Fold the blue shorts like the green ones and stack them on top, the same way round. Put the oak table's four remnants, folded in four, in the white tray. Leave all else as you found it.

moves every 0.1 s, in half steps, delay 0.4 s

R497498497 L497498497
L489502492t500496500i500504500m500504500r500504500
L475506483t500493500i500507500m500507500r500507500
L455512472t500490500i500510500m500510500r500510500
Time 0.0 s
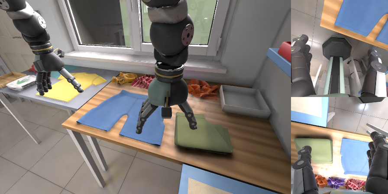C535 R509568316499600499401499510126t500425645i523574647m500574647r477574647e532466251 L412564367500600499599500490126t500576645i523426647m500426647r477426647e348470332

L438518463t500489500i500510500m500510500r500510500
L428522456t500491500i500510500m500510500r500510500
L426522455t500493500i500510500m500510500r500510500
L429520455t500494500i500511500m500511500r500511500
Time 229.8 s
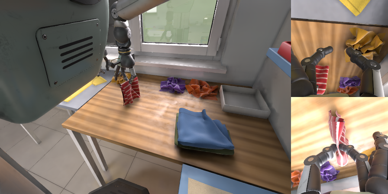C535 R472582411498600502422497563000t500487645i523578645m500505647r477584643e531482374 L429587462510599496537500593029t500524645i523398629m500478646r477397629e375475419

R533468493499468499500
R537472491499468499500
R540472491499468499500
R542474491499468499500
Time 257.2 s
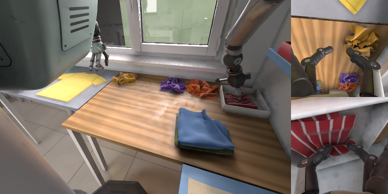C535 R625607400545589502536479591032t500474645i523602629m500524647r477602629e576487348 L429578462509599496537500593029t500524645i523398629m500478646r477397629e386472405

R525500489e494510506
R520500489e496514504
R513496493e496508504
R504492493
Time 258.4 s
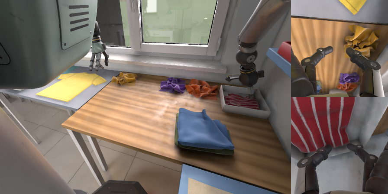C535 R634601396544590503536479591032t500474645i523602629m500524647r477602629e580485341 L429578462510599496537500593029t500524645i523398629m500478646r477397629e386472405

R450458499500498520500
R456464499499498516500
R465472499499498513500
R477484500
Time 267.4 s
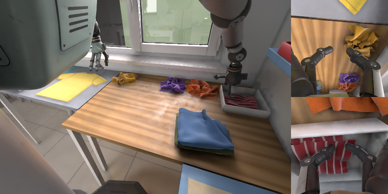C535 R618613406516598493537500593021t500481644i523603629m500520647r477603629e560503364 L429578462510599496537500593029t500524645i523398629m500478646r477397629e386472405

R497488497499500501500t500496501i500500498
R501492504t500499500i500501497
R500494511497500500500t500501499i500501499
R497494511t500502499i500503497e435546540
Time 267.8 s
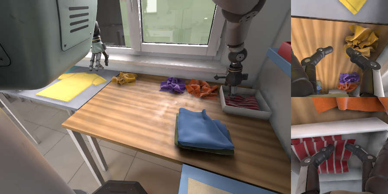C535 R617612404516598493537500593024t500479645i523602630m500520647r477603629e565499360 L429578462509599496536500593029t500524645i523398629m500478646r477397629e386472405

R494494508i500503498e460530520
R496500499e487514504
R496506493i500504496e499506499
R496508493500500500500
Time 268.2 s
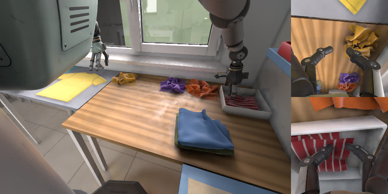C535 R618612406515598491537502593025t500477646i523598633m500520647r477603629e559503365 L429578462509599496537500593029t500524645i523398629m500478646r477397629e386472405

R497502494
hold
R496500496
hold
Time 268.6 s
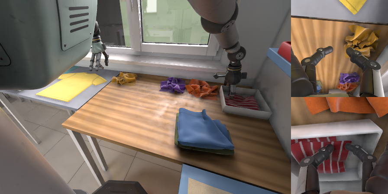C535 R618613407515598491537502593024t500478645i523601630m500520647r477603629e554507367 L429578462509599496537500593029t500524645i523398629m500478646r477397629e386472405

hold
R494500494t500504500m500496500e504496499
R496500493t500505500m500495500e508492497
R496500493t500505500m500495500
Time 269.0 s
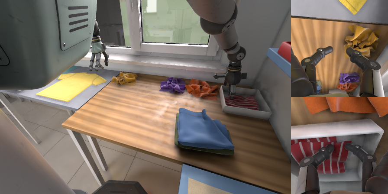C535 R618613407515598491537503593024t500478645i523603629m500520647r477603629e554508367 L429578462510599496537500593029t500524645i523398629m500478646r477397629e386472405

Rt500505500m500495500
Rt500505500m500495500
Rt500505500m500495500
Rt500505500m500494500
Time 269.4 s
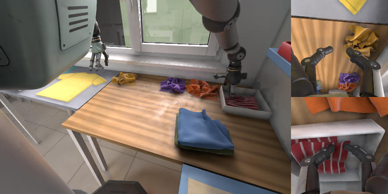C535 R618613407515598491537503593018t500481645i523603629m500517647r477603629e555506367 L429578462510599496536500593029t500524645i523398629m500478646r477397629e386472405

Rt500505500m500494500
Rt500505500m500494499
Rt500505500m500493499
Rt500505500m500494499
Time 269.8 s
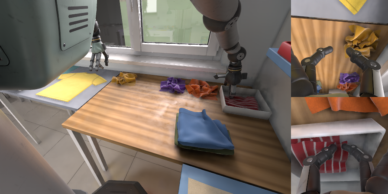C535 R618613407515598491537503593009t500485645i523603629m500512647r477603629e555506367 L429578462510599496537500593029t500524645i523398629m500478646r477397629e386472405

Rt500500499m500494500
Rt500507497i500499501m500490495r500499501
Rt500519491i500496503m500473484r500496504
R493496493t500529484i500494505m500461470r500494505
R493488493t500532481i500494505m500457465r500494505
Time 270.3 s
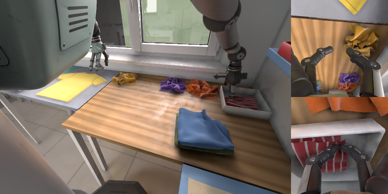C535 R618613407515598491537503593000t500489646i523603629m500507648r477603629e555506367 L429578462510599496536500593029t500524645i523398629m500478646r477397629e386472405

R494478489i500494505r500494505
R493468487i500494505r500494505
R491462486i500493505r500493505
R490460487i500493504
R491462489i500493504
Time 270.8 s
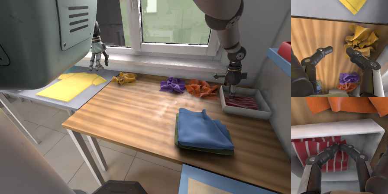C535 R618613407515598491537503593000t500490645i523598633m500505647r477597634e557504366 L429578462509599496537500593029t500524645i523398629m500478646r477397629e386472405

R493468493t500530481i500493504r500496502
R496480493i500493504r500495503
Ri500493504r500495503
Rt500525484i500494503m500460467r500495502
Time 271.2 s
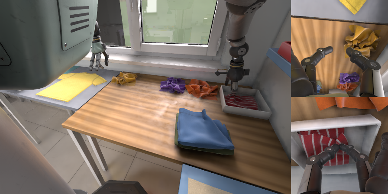C535 R618605405516598491537503593000t500490645i523590639m500505647r477590639e567494360 L429578461509599496537500593029t500524645i523398629m500478646r477397629e386472405

Rt500524484r500497501
Rm500459466r500497501
Rr500496502
R501490496
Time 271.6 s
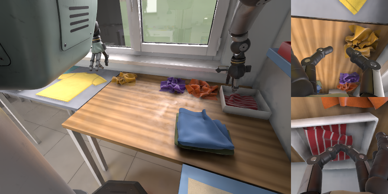C535 R617602404516598491537502593000t500495643i523582643m500504647r477585642e571490357 L429578462509599496536500593029t500524645i523398629m500478646r477397629e386472405

R504484496
R506480494t500520488i500495502m500463472r500495502
R506478494t500514492i500493503m500471480r500493503
R503484494t500508495i500493503m500479487r500493503
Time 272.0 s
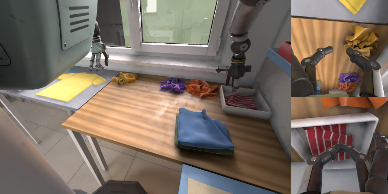C535 R617601404515598491537502593000t500495642i523578645m500505647r477580644e571490357 L429578462510599496537500593029t500524645i523398629m500478646r477397629e386472405

R499492496t500501498i500493503m500489493r500493503
Rt500496500i500497501m500497498r500497501
Ri500507497r500507497
Rt500491501i500504497m500507500r500504497
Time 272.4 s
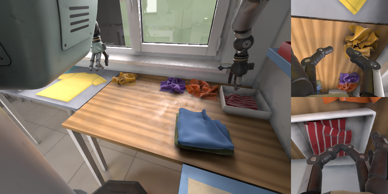C535 R619598404516598491537502593000t500495643i523573647m500505647r477574647e572488356 L429578462509599496537500593029t500524645i523398629m500478646r477397629e386472405

Rt500480502i500497500m500510500r500496500
Rt500482502i500481505m500510500r500481505
Rt500488501i500481505m500511500r500481505
Ri500481504m500512500r500481504
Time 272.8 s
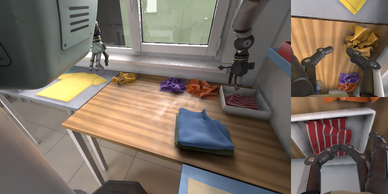C535 R619598403516598491537502593000t500490643i523573647m500505647r477573647e572487356 L429578462509599496536500593029t500524645i523398629m500478646r477397629e386472405

Ri500481502r500481502
Ri500481501r500481501
Rt500501500i500481500r500481500
Rt500501500i500481499r500481499
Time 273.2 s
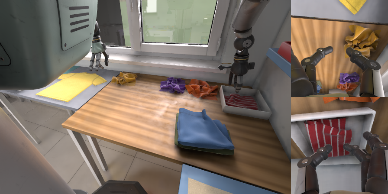C535 R619598403516598491537502593026t500474645i523557651m500517646r477557651e572487356 L429578462509599496537500593029t500524645i523398629m500478646r477397629e386472405

Ri500481497r500481497
Ri500481496r500482496
Ri500482495r500482495
Ri500482494r500483494
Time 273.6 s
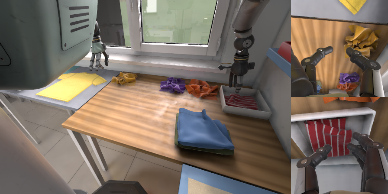C535 R619598403516598491537502593034t500473645i523534652m500525646r477534652e572487356 L429578462509599496536500593029t500524645i523398629m500478646r477397629e386472405

Ri500497498r500497498
Ri500489494r500488494
Ri500484491r500484492
Rr500484492
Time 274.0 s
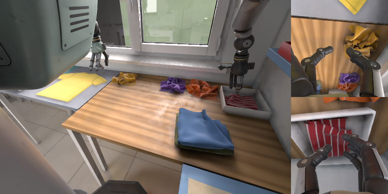C535 R619598403516598491537502593034t500473645i523512648m500525646r477512648e572487356 L429578462509599496536500593029t500524645i523398629m500478646r477397629e386472405

Ri500485490r500485490
Ri500488491r500488491
Ri500491492r500491492
Ri500495493r500494493
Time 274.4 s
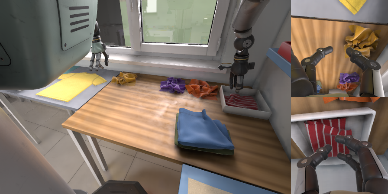C535 R619598403516598491537502593034t500473645i523496640m500525646r477497640e572487356 L429578462509599496536500593029t500524645i523398629m500478646r477397629e386472405

Ri500497494r500496494
Ri500498494r500497494
Ri500498494r500498495
Ri500498494r500498495
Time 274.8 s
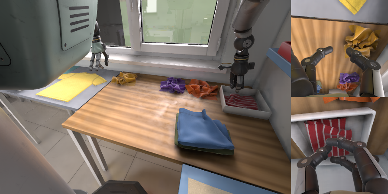C535 R619598403516598491537502593034t500474645i523483630m500525646r477483630e572487356 L429578462509599496536500593029t500524645i523398629m500478646r477397629e386472405

Ri500498494r500499495
Ri500511510m500499500r500511510
Rt500502500i500578532m500497500r500578530
R499496499t500506498i500619511m500490497r500619510
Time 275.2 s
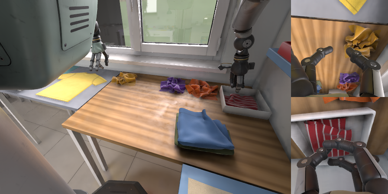C535 R619598403516598491537502593034t500474645i523479621m500525646r477479622e572487356 L429578462509599496537500593029t500524645i523398629m500478646r477397629e386472405

Rt500501500i500606492m500499500r500606491
R499498499i500559477r500559477
R500498497
R500496497i500507494r500506495
R500496497
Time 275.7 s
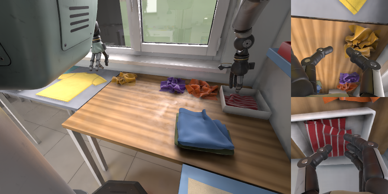C535 R619598404516598491537502593029t500475644i523542653m500521646r477543653e572488356 L429578462509599496536500593029t500524645i523398629m500478646r477397629e386472405

R499496499
R499496499
R499496499
R500496497
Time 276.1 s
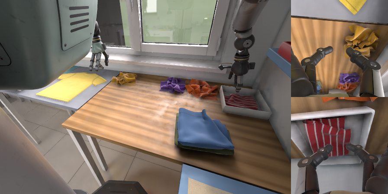C535 R620598404516598491537502593030t500475645i523601630m500523646r477601630e571488357 L429578462509599496536500593029t500524645i523398629m500478646r477397629e386472405

R500496497
R497498497503500500500
hold
hold
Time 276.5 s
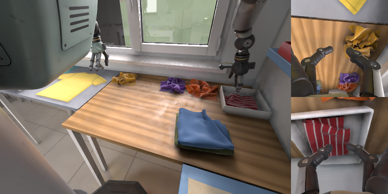C535 R620598404515598491537502593030t500475645i523603629m500523646r477602630e571488358 L429578462509599496537500593029t500524645i523398629m500478646r477397629e386472405

hold
R496506499
R496518499
R494530500
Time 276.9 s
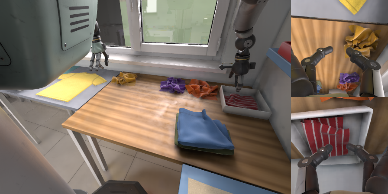C535 R621598404515599492537501593030t500475645i523603629m500523646r477602630e571488357 L429578462509599496537500593029t500524645i523398629m500478646r477397629e386472405

R493536501
R493534499
R494528497
R496524496e462542524
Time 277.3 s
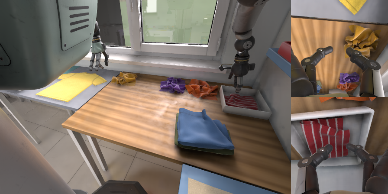C535 R620600405515599492537502593030t500475645i523603629m500523646r477602630e570490358 L429578462510599496536500593029t500524645i523398629m500478646r477397629e386472405

R496522499e459542521
R496516499e466536517
R496510496e473532510
R494506494e482522504
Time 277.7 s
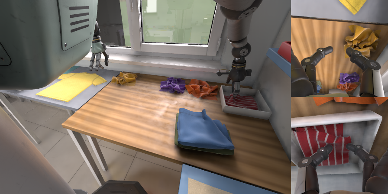C535 R620608405515599492537502593030t500475645i523603629m500523646r477602630e563498363 L429578462509599496537500593029t500524645i523398629m500478646r477397629e386472405

R496502496
R494500494
hold
Rt500500501
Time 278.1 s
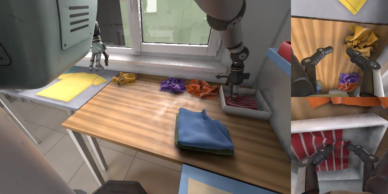C535 R620613405515599492537502593030t500475645i523603629m500523646r477602630e557506366 L429578462509599496537500593029t500524645i523398629m500478646r477397629e386472405

Rm500501501
Rt500508500m500490500
Rt500519498m500488499
Rt500519498m500487498
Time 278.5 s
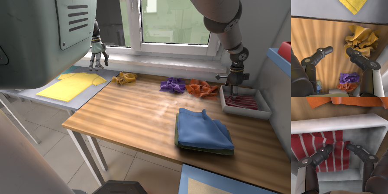C535 R620613405515599492537502593030t500475644i523603629m500523646r477602630e556507366 L429578462510599496536500593029t500524645i523398629m500478646r477397629e386472405

Rt500515498m500487497
Rm500489497
hold
hold
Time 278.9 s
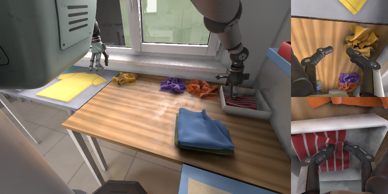C535 R620613405515599492537502593012t500484644i523603629m500514646r477602630e556507366 L429578462510599496536500593029t500524645i523398629m500478646r477397629e386472405

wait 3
R494496492
R493490490
R493482487e527472490
R493472487e541458482
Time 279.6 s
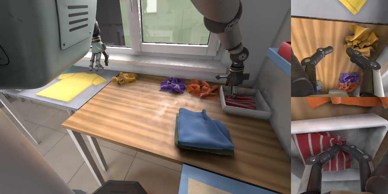C535 R620613405515599492537502593001t500492644i523603629m500510646r477602630e556507366 L429578462510599496537500593029t500524645i523398629m500478646r477397629e386472405

R490464487e545456474
R489464486e540462474
R489464486
R490464487
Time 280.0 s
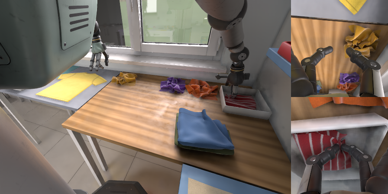C535 R620612405515599492537502593000t500492644i523603629m500510646r477602630e559503364 L429578462509599496537500593029t500524645i523398629m500478646r477397629e386472405

R490462487
R489462486
R489458486
R489458486
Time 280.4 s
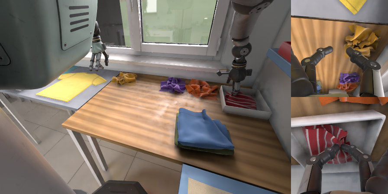C535 R619605403516598492537501593000t500492644i523603629m500510646r477602630e570493357 L429578461510599496537500593029t500524645i523398629m500478646r477397629e386472405

R489466486
R490474490
R494484494
hold
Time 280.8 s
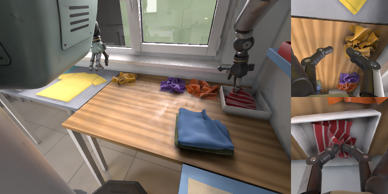C535 R617597401516598493537501593000t500492644i523603629m500510646r477602630e576486349 L429578462509599496536500593029t500524645i523398629m500478646r477397629e386472405

hold
hold
hold
R497496497
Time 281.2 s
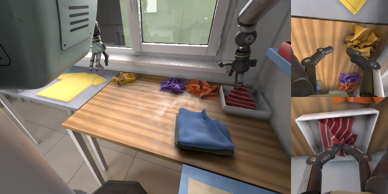C535 R616592399516598493537501593000t500492644i523603629m500510646r477602630e579483345 L429578462510599496536500593029t500524645i523398629m500478646r477397629e386472405

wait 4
Re496512507
Re496522504
R497498497e496526504
R497498497e496526504
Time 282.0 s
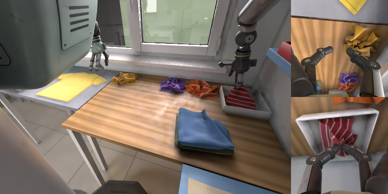C535 R616592399515599492537501593000t500492644i523603629m500510646r477602630e578483345 L429578462509599496536500593029t500524645i523398629m500478646r477397629e386472405

R497498497500498500500e494526503
Re494524503
Re493526501
R496496499e493526504
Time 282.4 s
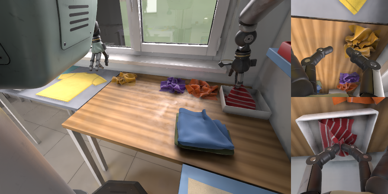C535 R616592399515599492537501593000t500492644i523603629m500510646r477602630e578486344 L429578462509599496537500593029t500524645i523398629m500478646r477397629e386472405

Re492526506
Re492526506
Re492526506
Re492522503
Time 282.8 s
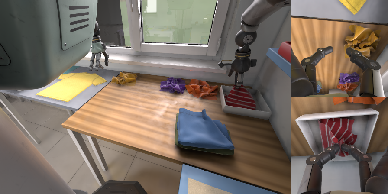C535 R616592399515599492536501593000t500492644i523603629m500510646r477602630e578491343 L429578462509599496537500593029t500524645i523398629m500478646r477397629e386472405

Re490524504
R496498499e489526509
Re487526507
Re489524506
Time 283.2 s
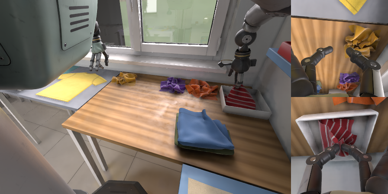C535 R616592399515599492537502593000t500492644i523603629m500510646r477602630e577495342 L429578462509599496537500593029t500524645i523398629m500478646r477397629e386472405

Re487526507
Re487526507
Re486524509
Re486522509
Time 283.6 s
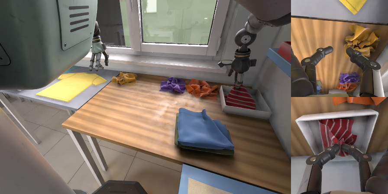C535 R616592399515598492537502593000t500492644i523603629m500510646r477602630e576500341 L429578462510599496536500593029t500524645i523398629m500478646r477397629e386472405

R496496499e486522509
Re484524507
Re483524509
R496498499e483524509
